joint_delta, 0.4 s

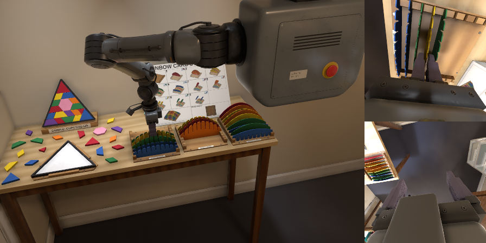R joints -26 136 17 101 -65 36 127, 465 -437 411, 0 0 -100, 0 -100 0, 94. L joints 84 66 -121 105 -55 -11 35, 379 397 70, 0 0 -100, 100 -1 0, 10. Torso joints 655. Base. Camera -777 506 840, 83 -18 -53, -23 -97 -4

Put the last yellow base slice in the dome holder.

L500500500500500500500490 B500500500
